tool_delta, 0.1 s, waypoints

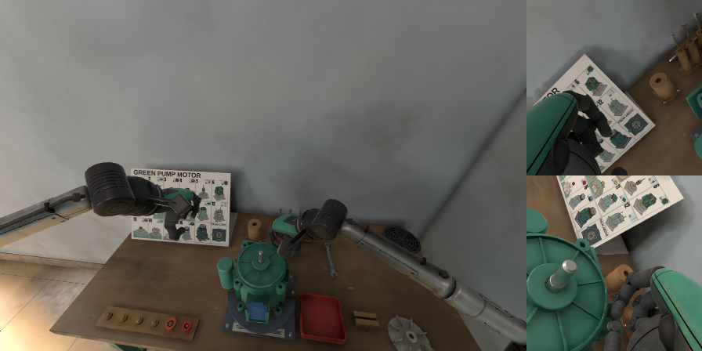R 54 481 336, 1 100 0, -63 1 78, 5, tips 17 33 106, 22 61 108, 7 45 71, -10 41 63, -21 40 57. L -186 374 325, 1 100 1, -26 1 -97, 21, tips 17 -22 106, 17 -72 107, 7 -43 74, -10 -40 66, -21 -39 60. Base. Camera 692, 0 57 82, 100 0 0

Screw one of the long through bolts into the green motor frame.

R500501500499500500497t492502500i507496500m500500500r500500499l500500500 L500500500499499500501i500501501m500499499r500500499l501500499 B500500500
